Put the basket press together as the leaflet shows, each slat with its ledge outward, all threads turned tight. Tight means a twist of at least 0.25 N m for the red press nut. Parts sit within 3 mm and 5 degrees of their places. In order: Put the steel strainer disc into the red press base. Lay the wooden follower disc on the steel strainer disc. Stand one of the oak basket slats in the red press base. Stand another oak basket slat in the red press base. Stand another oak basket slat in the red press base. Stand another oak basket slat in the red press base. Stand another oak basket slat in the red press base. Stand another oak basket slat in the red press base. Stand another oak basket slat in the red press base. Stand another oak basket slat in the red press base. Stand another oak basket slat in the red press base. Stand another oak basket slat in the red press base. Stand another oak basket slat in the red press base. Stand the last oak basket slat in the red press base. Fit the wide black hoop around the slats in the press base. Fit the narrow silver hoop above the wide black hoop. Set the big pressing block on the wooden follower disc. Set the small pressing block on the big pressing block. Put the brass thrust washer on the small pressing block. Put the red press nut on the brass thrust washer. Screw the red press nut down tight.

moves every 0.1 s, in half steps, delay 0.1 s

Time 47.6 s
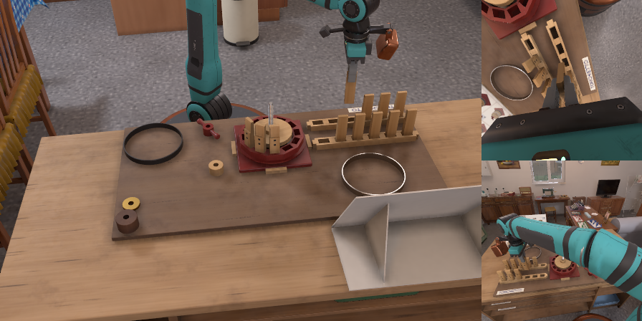C541 R574716577500600500506500600011

R439482459498586501500
R438496457498588501500
R438504455498588501500
R438506455500588500500
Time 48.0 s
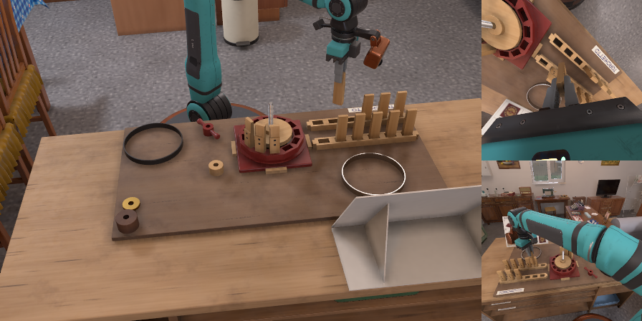C541 R563711569500600500558500581011

R438506455500588500500
R437504456498588501500
R437504456498588501500
R438504457498590501500
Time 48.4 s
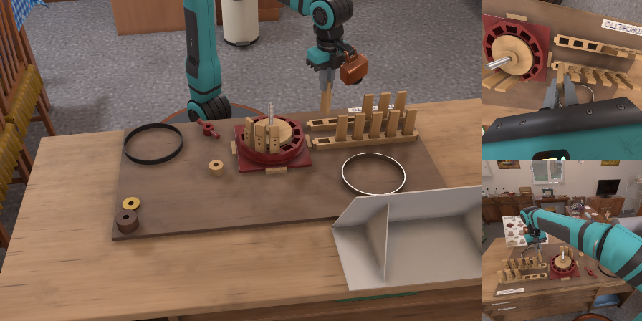C541 R553713561500600500591500541011

R438504455498590501500
R438506455498590501500
R438506455498588501500
R438506457500588500500
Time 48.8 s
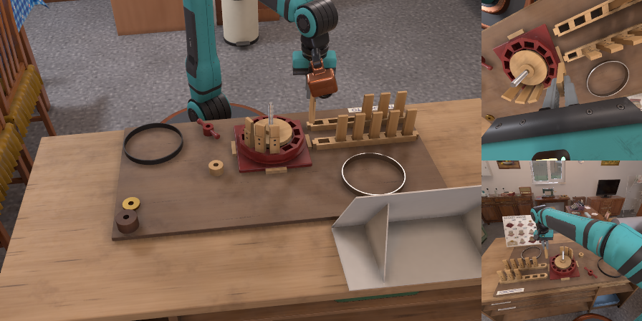C541 R543714553500600500599500489011

R438508457500588500500
R440516456500586500500
R444524458498582501500
R451536465498570501500
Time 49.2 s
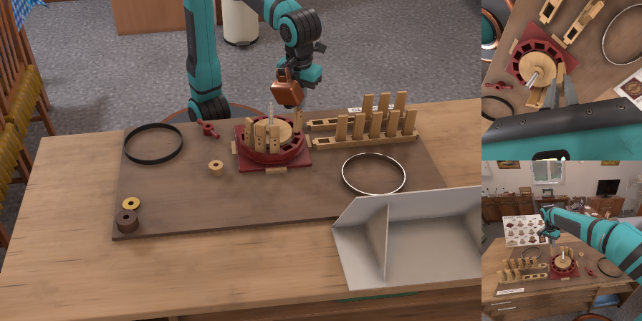C541 R533716545501600500581500441011

R462540474498556501500
R475538484500534500500
R485530494500518500500
R493516498
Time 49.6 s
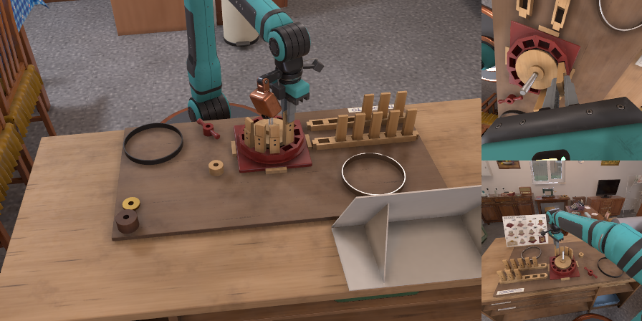C541 R527723541500600500559500420011

hold
R498500501
hold
hold
R500506503
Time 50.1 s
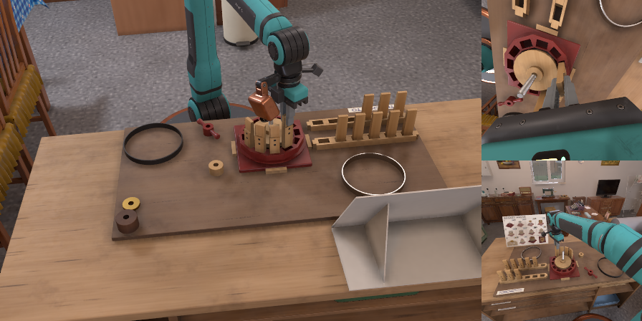C541 R526725540500600500558500419011

R500514503
R500524503
R498528501
R498528501
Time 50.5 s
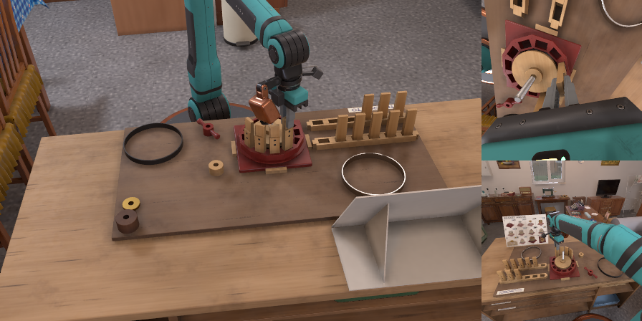C541 R526728541500600500558500419011

R498524501
R500516503
hold
hold
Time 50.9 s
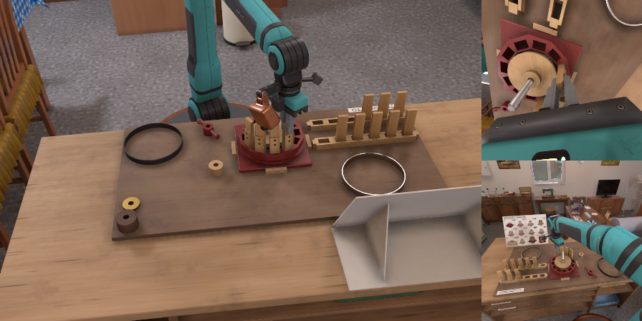C541 R526732541500600500558500419011

hold
R498500501500500500513
hold
hold
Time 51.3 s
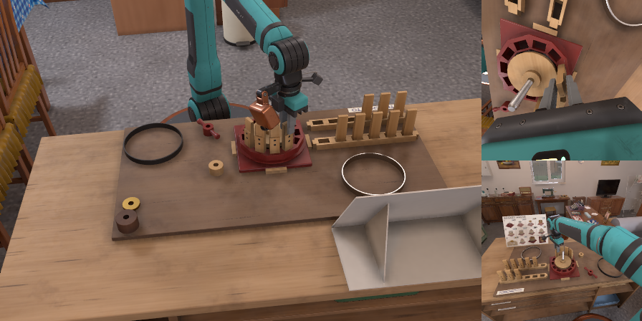C541 R526732541500600500558500419024

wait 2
R498484501
R498466501
R498436504
R500412503500502500500
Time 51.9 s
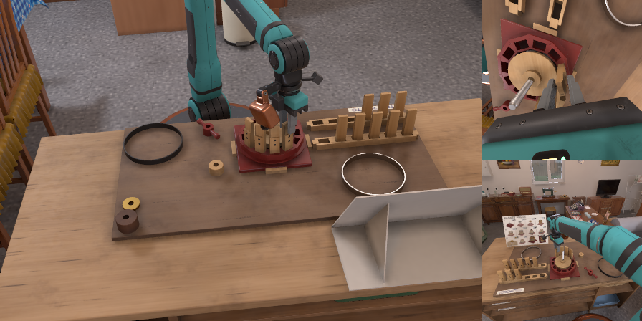C541 R526730540500600500558500419024

R508392507500504500500
R520388509500508500506
R542408520500516500500
R564438529500524500500
